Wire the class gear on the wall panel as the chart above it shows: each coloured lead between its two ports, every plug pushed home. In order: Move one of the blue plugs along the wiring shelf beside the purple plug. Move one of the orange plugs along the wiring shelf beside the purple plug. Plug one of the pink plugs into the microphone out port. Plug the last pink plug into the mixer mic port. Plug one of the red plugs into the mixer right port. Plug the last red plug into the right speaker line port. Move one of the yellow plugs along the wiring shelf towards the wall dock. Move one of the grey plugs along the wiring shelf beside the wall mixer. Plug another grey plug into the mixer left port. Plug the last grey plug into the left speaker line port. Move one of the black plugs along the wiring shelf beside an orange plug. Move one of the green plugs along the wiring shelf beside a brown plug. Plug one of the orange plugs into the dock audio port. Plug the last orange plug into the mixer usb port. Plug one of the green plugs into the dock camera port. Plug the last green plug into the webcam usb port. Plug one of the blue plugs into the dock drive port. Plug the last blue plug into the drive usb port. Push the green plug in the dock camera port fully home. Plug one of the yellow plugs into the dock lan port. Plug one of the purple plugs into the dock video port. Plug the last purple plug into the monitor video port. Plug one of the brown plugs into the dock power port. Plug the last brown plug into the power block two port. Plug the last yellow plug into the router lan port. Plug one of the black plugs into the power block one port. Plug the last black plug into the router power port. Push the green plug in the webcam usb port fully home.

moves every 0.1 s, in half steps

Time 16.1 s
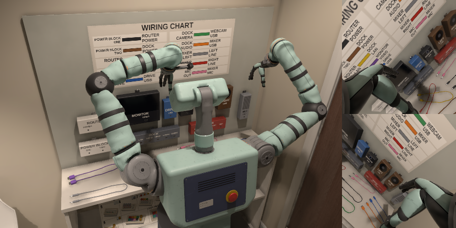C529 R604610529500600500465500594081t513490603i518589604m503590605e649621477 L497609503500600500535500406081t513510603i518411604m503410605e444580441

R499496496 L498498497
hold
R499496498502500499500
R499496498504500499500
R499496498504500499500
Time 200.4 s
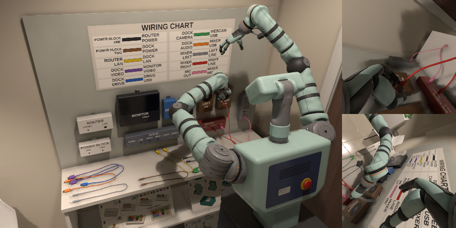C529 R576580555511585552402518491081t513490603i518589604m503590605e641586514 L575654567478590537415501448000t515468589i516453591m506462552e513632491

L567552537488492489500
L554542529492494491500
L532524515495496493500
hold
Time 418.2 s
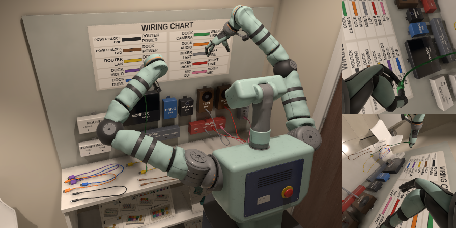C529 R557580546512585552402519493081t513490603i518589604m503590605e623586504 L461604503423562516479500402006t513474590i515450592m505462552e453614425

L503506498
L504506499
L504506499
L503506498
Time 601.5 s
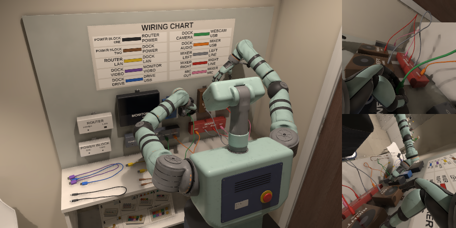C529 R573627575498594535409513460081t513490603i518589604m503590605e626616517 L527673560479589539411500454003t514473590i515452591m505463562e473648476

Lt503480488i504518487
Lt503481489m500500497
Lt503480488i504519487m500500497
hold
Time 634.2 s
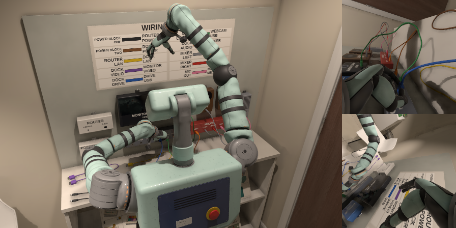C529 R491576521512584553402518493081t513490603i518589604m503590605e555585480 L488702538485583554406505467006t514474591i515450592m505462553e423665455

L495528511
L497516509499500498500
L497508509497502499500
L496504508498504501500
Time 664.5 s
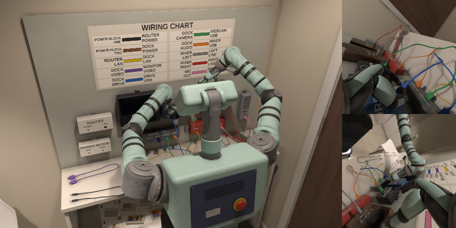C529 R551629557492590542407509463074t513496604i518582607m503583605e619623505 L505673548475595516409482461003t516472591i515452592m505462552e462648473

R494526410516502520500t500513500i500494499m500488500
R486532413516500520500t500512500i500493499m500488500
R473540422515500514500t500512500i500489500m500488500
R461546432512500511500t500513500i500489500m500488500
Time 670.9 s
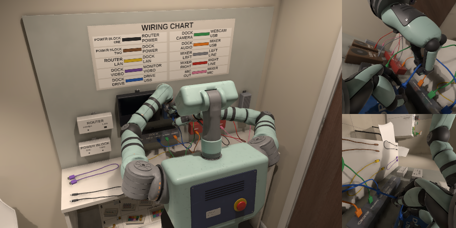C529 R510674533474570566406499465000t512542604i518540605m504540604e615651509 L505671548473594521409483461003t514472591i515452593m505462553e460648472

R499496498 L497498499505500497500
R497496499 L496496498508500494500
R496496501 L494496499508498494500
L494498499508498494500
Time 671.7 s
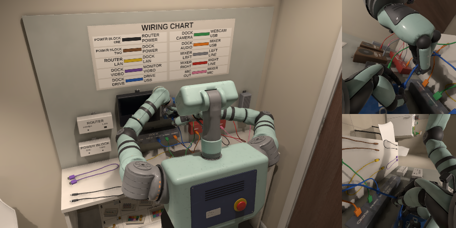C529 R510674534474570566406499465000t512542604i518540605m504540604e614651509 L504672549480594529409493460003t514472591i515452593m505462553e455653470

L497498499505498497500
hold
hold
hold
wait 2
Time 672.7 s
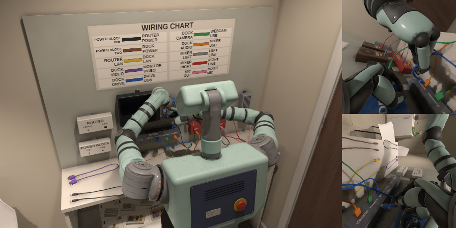C529 R509674534474570566406499465000t512542604i518539605m504540604e614651510 L504672550482593532409496459000t516466589i516458589m505462553e454654470

R499494498 L499494496t501490495i502509495
R499494498 Lt499501502i500500502m500501510
L499496498t499498502
Lt499497501
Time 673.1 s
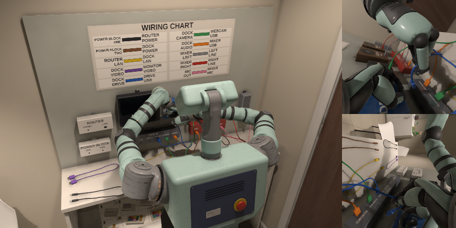C529 R509673534474570566406499465000t512542604i518539605m504540604e614651510 L504671550482593532409496459000t515467590i516457591m506464560e454654470

Lt500495497i501505497m500500502
Lt500494496i501507496m500500497
Lt500499498i500503498m500500497
Lm500500497
Lt500499499m500500498
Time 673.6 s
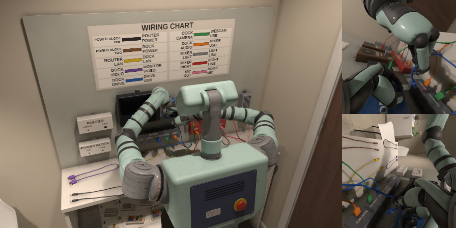C529 R509673534474570566406499465000t512542604i518539605m504540604e614651510 L504671550482593532409496459000t515466590i516458591m506463560e454654470

R501496494 L500498493t500501500i500498500m500500499
R502496492 L502498489t500507501i499491501m500500502
R503498486 L504498485497502499500t500510501i499487501m500501503
R503498483 L504500481496502498500t500509500i498488500
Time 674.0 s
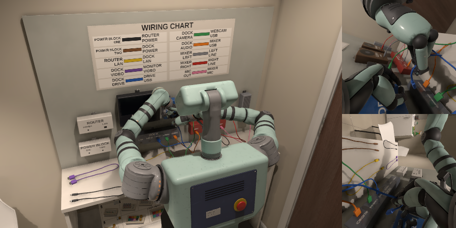C529 R510673533474570567406499465000t512542604i518539604m504540604e614651509 L505672548482593531409496459002t514472591i515451592m506464560e454654470

R505496482 L506500477494502495500t500506500i499493500m500500502
R507496478i496476485 L506500474491504494500t500502500i499498500
R507496478 L506502474488506494500
R507498478 L506502474485506493500
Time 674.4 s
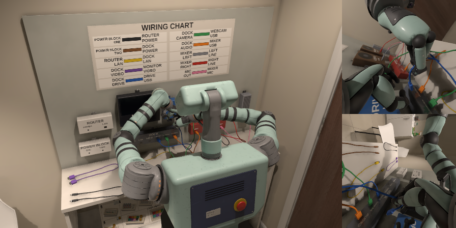C529 R511673529474570567406499465000t512542604i518540605m504540604e616651509 L506673543487596526408497462011t514477591i514444592m506464562e452655469

R506498477 L506500474484506491500
R507498475 L507500475483508492500
R509498477 L507502475482508491500
R507496478 L507502475482508491500
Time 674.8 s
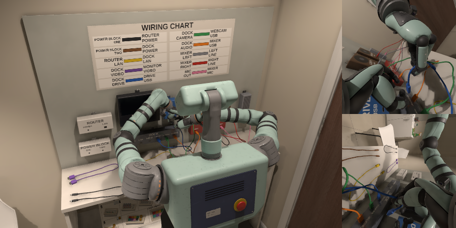C529 R513673524474570567406499465000t512542604i518540605m504540604e617651508 L508674538494599513405498467010t514477591i514444592m506464562e452655469

R504496481 L506500477482508491500
R503496483 L504500481484506491500
R503496486 L503500486488504494500
R502496489 L502498489492504496500
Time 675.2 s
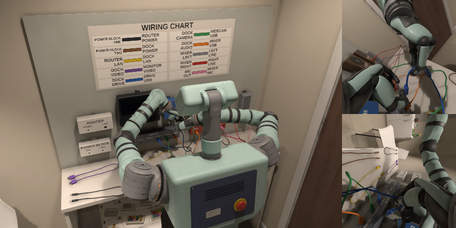C529 R514673521474570567406499465000t512542604i518540605m504540604e618651508 L510674534500600502404501472010t514477591i514444592m506464562e453655469

L502498492496502498500
L499498496
R499498498
hold
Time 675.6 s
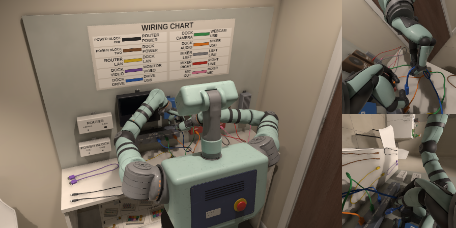C529 R514673521474570566406499465000t512542604i518540605m504540604e618651508 L510675533501600500404501473010t514477591i514444592m506464562e453655469

hold
hold
L499504496499500498500
L499512496496500498500
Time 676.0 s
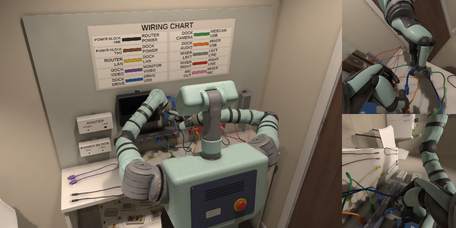C529 R514673521474570566406499465000t512542604i518540605m504540604e618651508 L510675533501600500404501473010t514477591i514444592m506464562e453656469

L499514496
L499512496497500499500
L499510496
L499508496499500498500
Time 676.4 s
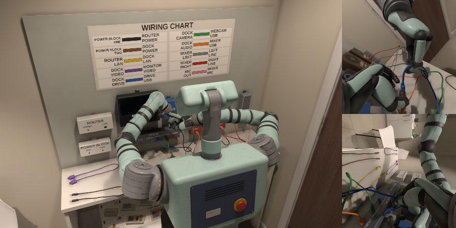C529 R514673521474570566406499465000t512542604i518540605m504540604e618651508 L510679533502600497404501473010t514477591i514444592m506464562e454658469

L499506496
L499506496
L501502497498500501500
hold
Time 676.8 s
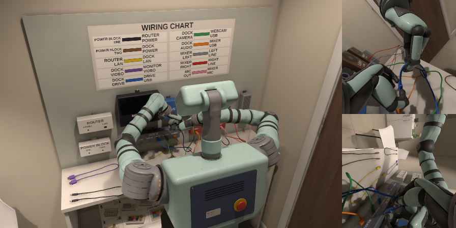C529 R514673521474570566406499465000t512542604i518540605m504540604e618651508 L510680532502600496404501473010t514477591i514444592m506464562e454659469

hold
hold
Lt500495500i501505500
hold
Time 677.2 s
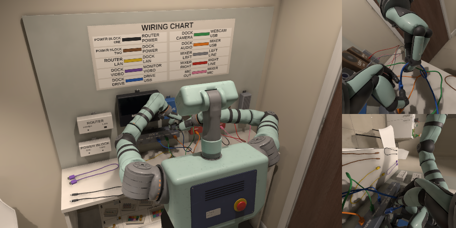C529 R514673521474570566406499465000t512542604i518540605m504540604e618651508 L510680533502600496404501473007t514475591i515446592m506464562e454658469

Li501505500
Li500505500
Li500505500
Lt500499498i500504498
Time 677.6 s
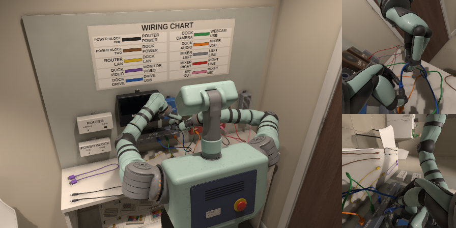C529 R514673521474570566406499465000t512542604i518540605m504540604e618651508 L510680533502600496404501473003t514473591i515451593m506464562e454658469

Lt501490494i502510493m500500498
Lt503483488i504516487m500500497
Lt503481488i504517487
Lt503479487i504519486m500500497
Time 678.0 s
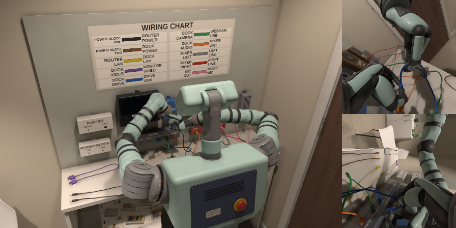C529 R514673521474570566406499465000t512542604i518539605m504540604e618651508 L510680533502600496404501473002t515472590i515451591m506464559e454658469

Lm500500497
hold
Li504520486m500500497
Rt506531481i496479488m500491495 L497494499506500501500
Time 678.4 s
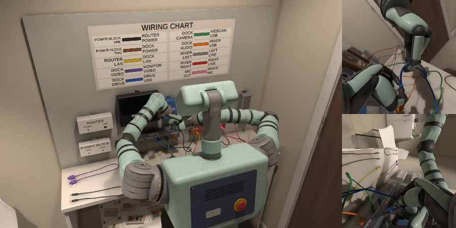C529 R514673521474570566406499465000t512542604i518539605m504540604e618651508 L510680533502600496404501473002t515472590i516451592m506464557e454658469

Rt503511494i499496498m500503499 L495490503514500503500
Rt501486501i500513501m499512501 L495486506521498505500m500500498
Rt501478501i500520501m499516501 L496484508525498507500
Rt502474501i500519500 L496486508525498507500
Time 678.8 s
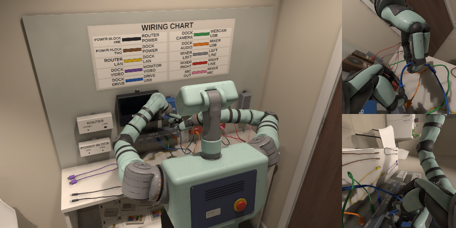C529 R514673521474570566406499465010t512530605i519553606m504553605e618651508 L509678535498599512404501472002t515472591i515452592m506464554e452659468

Rt501482500i499513499m500511500 L494486509525498507500m500499499
Rt500492500i499505500 L494486509526498506500
Ri499501500 L494486509526498506500
L495486511525498507500
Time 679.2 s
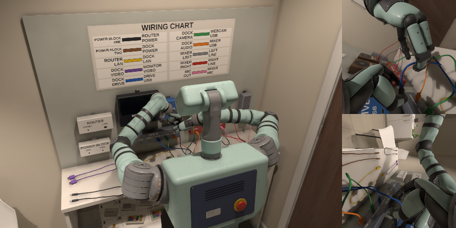C529 R514673521474570566406499465031t513517605i518561605m504560605e618651508 L508676538493595529404502471002t515472591i515452592m506463553e449661466

L495488511525498507500
R503492491 L494490512525498507500
R509484482 L494490512526498509500
R520472476 L494490512526498509500
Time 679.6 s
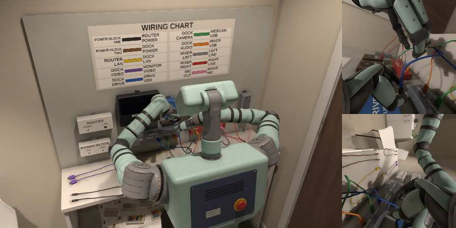C529 R516671519474570567406499465031t513517605i517561605m504561605e619649507 L506674543486586548405501470002t515472591i515452592m506463553e448663465

R533462475 L494490512525498507500
R549458483497500499500 L495490513525500507500
R563454500496500498500 L495492513523500506500
R571452515495500496500 L495494511521498505500
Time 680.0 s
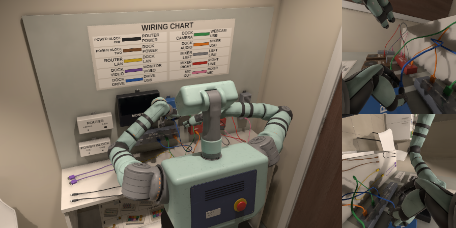C529 R526663517475571566406499465031t513517605i517561605m504561605e630640502 L505672546482577561405502469002t515472591i515452592m506463553e447666464

R573452518495500496500 L496494508518498505500
R568450521494500499500 L498494504512500504500
R564446529493502497500
R554442540492502496500
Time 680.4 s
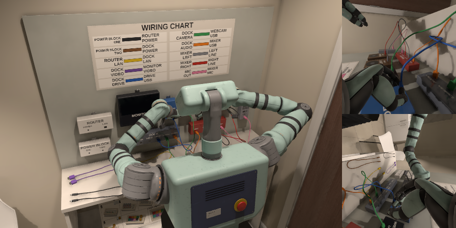C529 R543652523477575562406500465031t513517605i517561605m504561605e643630489 L505671548480571568405502469002t515472591i515452592m506463553e446668463

R541438549489500495500
R530438557489500495500
R523438562489500495500
R519440562489500495500
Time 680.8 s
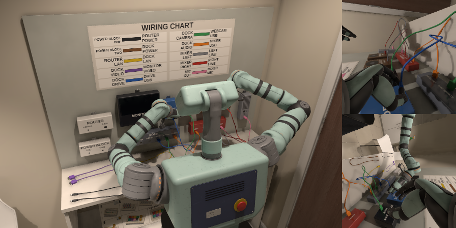C529 R550639536479581555407500464031t513517605i517561605m504561605e641628490 L505671548480571568405502469002t515472591i516452592m506463553e446668463

R515440565488502494500
R510448571487500487500
R503458578486500483500
R497468580485500481500
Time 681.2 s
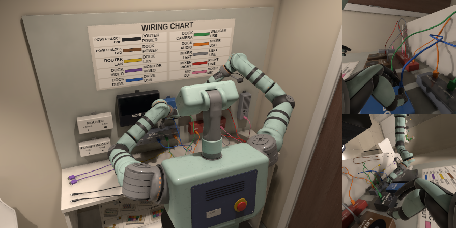C529 R552630550485587546407503463031t513517605i517561605m504561605e628625501 L505671548480571568405502469002t515472591i516452592m506463553e446668463

R493476575484498480500
R493482563488500482500
R492486549491500484500
R496488529495500489500
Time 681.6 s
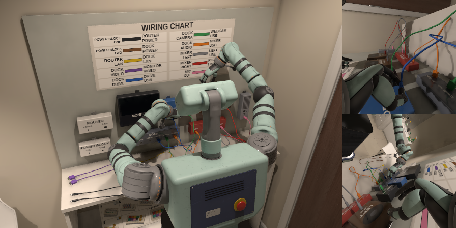C529 R551626565496594534409510460031t513517605i517561605m504561605e607619508 L505671548480571568405502469002t514472591i516452592m506463553e446668463

R498494511500502493500
hold
hold
hold
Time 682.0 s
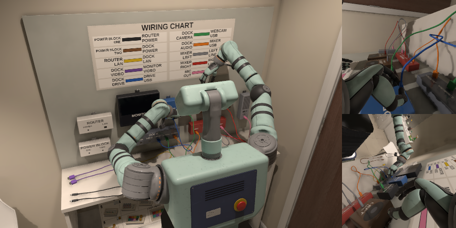C529 R551626566498594535409512461031t513517605i517561605m504561605e603617508 L505671548480571568405502469002t514472591i516452592m506463553e446668463

hold
hold
R499496496 L497496499501498502500
L497498502
L496498505501498502500
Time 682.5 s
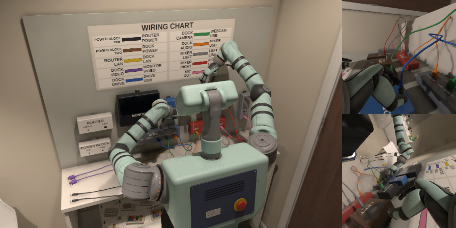C529 R551626566498594535409512461031t513517605i517561605m504561605e603617508 L504672549478570568405502468002t514472591i515452592m506463553e447668463

L496498505502498503500
hold
L497496499i505519484
L497496499
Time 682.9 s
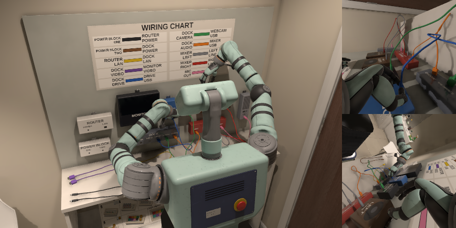C529 R551626567498594535409512461031t513517605i517561605m504561605e604617508 L504672550477569568405500467002t514472591i515452592m506463553e447667464

hold
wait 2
L499496498
L497496499500502500500
L496496501500504500500
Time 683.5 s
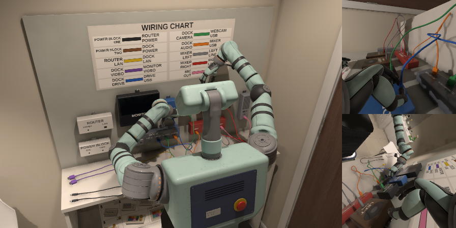C529 R551626567498594535409512461031t513517605i517561605m504561605e604617508 L504672550477569568405500468002t515472591i515452592m506463553e447667464

L496496501501504502500
L497496502499502503500
L495496503
L495496503
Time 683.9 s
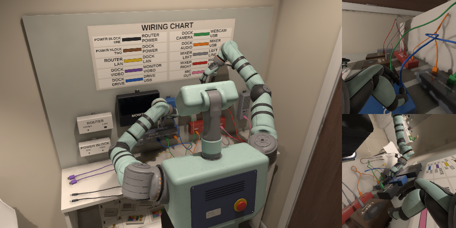C529 R552626566498594535409512461031t513517605i517561605m504561605e603617508 L503671551478569568405499470002t516472591i515452592m506463553e447666464

L493498505499502503500
L492498506
L493500507
L491500508499500503500
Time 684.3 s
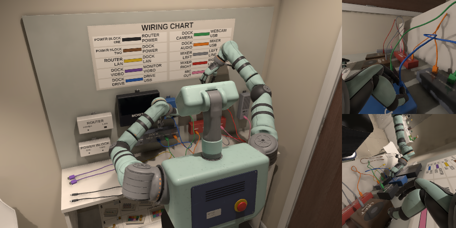C529 R552626566498594535409512461031t513517605i517561605m504561605e603617508 L503671551478569569404498471003t517472591i515452592m506463553e448666464

L490500510t500480487
L490500510
L490502510498500501500
L490502510
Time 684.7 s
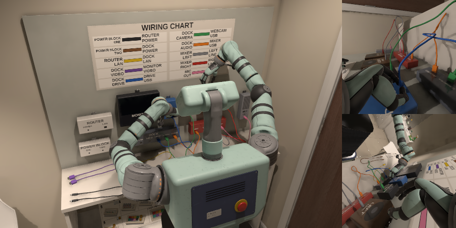C529 R552626566498594535409512461031t513517605i517561605m504561605e603617508 L503671552477569568404497471003t517473590i515452591m506463553e448665465

hold
hold
hold
L488504508
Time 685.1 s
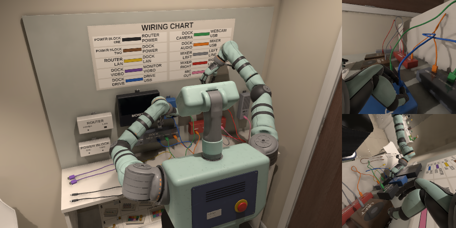C529 R552626566498594535409512461031t513517605i517561605m504561605e603617508 L503671552477570568404496472003t517473590i515452591m506463553e448665465

L488506508
hold
L490506510
L490506507
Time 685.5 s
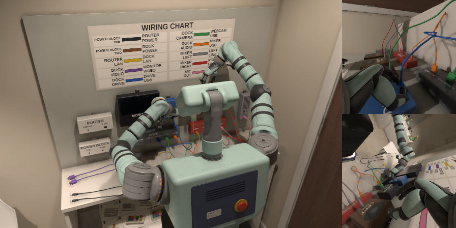C529 R552626566498594535409512461031t513517605i517561605m504561605e603617508 L503671553477570568404496472003t517473590i515452591m506463553e448665465

hold
L490502507
L490502507
L488502508
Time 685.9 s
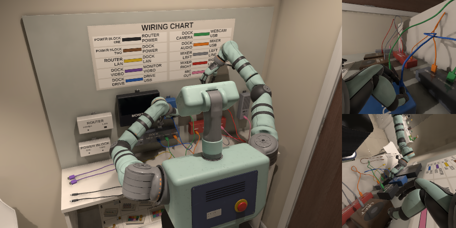C529 R552626566498594535409512461031t513517605i517561605m504561605e603617508 L503672553477570568404496472003t517473590i515452591m506463553e448665465

hold
L488504511
hold
Lt500479487i504519487
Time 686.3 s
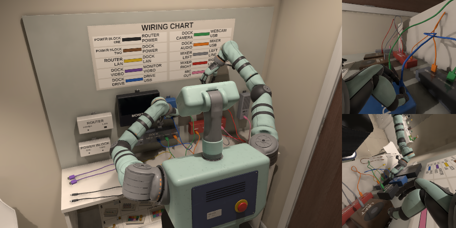C529 R552626566498594535409512461031t513517605i517561605m504561605e603617508 L503672553477570568404496472003t517473590i515452591m506463553e448665465

hold
hold
hold
L492500506
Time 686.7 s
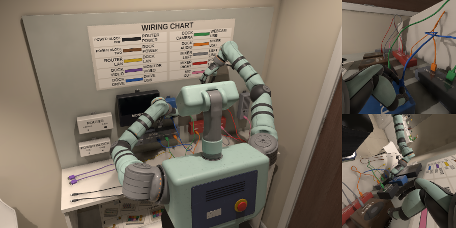C529 R552626566498594535409512461031t513517605i517561605m504561605e603617508 L502672554477570568404496472003t517472590i516452591m506463553e449665465

hold
L492498506
hold
L491498508
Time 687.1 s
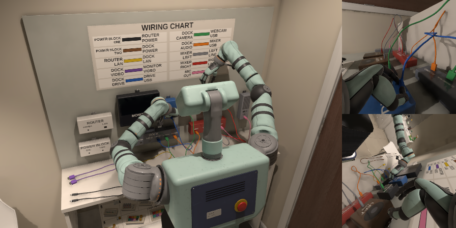C529 R552626566498594535409512461031t513517605i517561605m504561605e603617508 L502672554477570568404496472002t517472590i516452592m506463553e449665465

L490500510
L490500510
L490502510
hold
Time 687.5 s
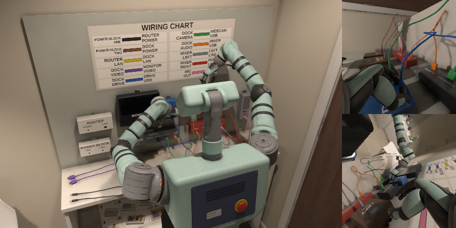C529 R552626566498594535409512461031t513517605i517561605m504561605e603617508 L502672554477570568404496472002t517472590i516452592m506463553e449665465

hold
hold
R490478482502502499500 L496500501t500489495i502511494
R483456465504506499500 L500498493t500500501i500501500
R477440453506508501500 L500496493t500501500i500499500
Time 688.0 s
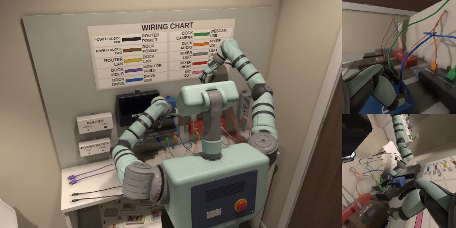C529 R550621563499593537408514463031t513517605i517561605m504561605e605615507 L502672554477570568404496471003t517472590i515452592m506463553e449665465

R473430443507510500500 L500496493502500499500t500502500i500498500
R472426439507510500500 L501490487t500502499i500497500
R471426440507510500500 L504482481t500503500i500497500
R466428443507510500500 L507474475t500503500i500496500
